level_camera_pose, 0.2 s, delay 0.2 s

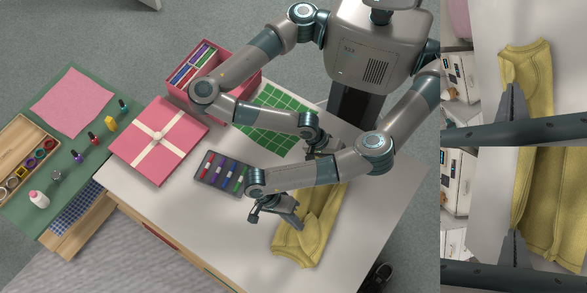R 298 1486 650, 51 82 -25, -74 57 36, 3. L 132 1445 444, 51 83 -24, -74 56 36, 3. Base. Camera 1527, -7 89 45, 100 8 0
R575872412551582475426557536003 L533861361551583476426556536003 B500500500

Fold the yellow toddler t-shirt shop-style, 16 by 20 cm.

R573874413559575471432566533002 L527868364559575471432566533001
